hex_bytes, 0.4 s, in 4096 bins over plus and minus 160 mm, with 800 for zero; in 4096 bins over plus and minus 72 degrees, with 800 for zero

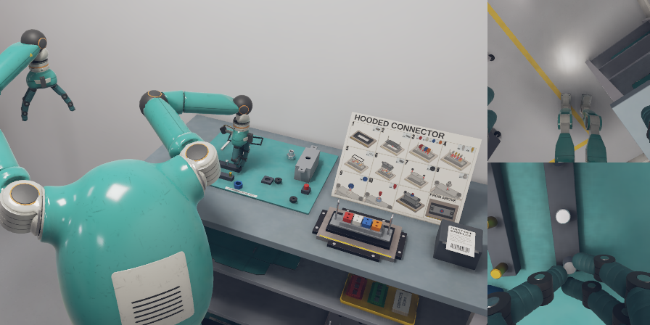R 20 986 1504, -1 100 0, 44 0 90, 0, tips 0 -10 144, 12 11 146, -12 0 144. L -613 758 1429, 0 100 0, 89 0 46, 126, tips 0 75 145, 12 -74 147, -12 -74 147. Base. Camera 1031, 2 55 84, 100 -4 0

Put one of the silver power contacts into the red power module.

8017FF7E7800800800FFF8008008008007E87F58007F47F4800800800800800800000800800800800800800800800800800800800
